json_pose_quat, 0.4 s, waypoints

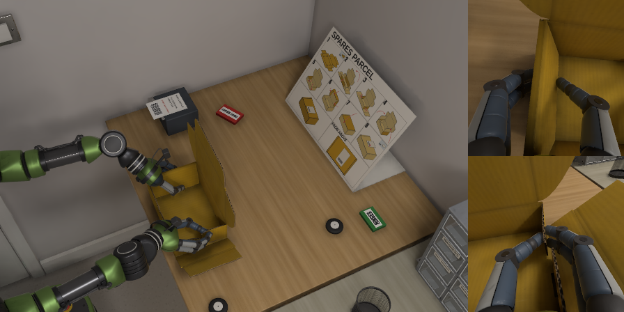R 606 -113 809, 90 -11 -43, -13 -99 0, 0, tips 0 -9 145, 12 6 146, -12 6 146. L 607 101 789, 66 -1 -75, -2 -100 0, 29, tips 0 24 144, 12 -22 146, -12 -22 146. Base. Camera 354 -854 2121, 26 57 -78, 91 -42 0
{"right": {"position": [0.606, -0.113, 0.809], "rotation": [0.033, 0.843, -0.054, 0.534], "gripper": 0.000, "thumb": [0.000, -0.009, 0.145], "index": [0.012, 0.006, 0.146], "middle": [-0.012, 0.006, 0.146]}, "left": {"position": [0.607, 0.101, 0.789], "rotation": [0.002, 0.936, -0.008, 0.352], "gripper": 0.029, "thumb": [0.000, 0.024, 0.144], "index": [0.012, -0.022, 0.146], "middle": [-0.012, -0.022, 0.146]}, "base": [0.000, 0.000, 0.000]}

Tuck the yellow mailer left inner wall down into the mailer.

{"right": {"position": [0.605, -0.112, 0.806], "rotation": [0.032, 0.834, -0.051, 0.549], "thumb": [0.000, 0.007, 0.137], "index": [0.012, -0.007, 0.140], "middle": [-0.012, -0.008, 0.140]}, "left": {"position": [0.608, 0.101, 0.786], "rotation": [0.004, 0.937, -0.008, 0.350], "gripper": 0.003, "thumb": [0.000, 0.012, 0.140], "index": [0.012, -0.005, 0.141], "middle": [-0.012, -0.006, 0.141]}}
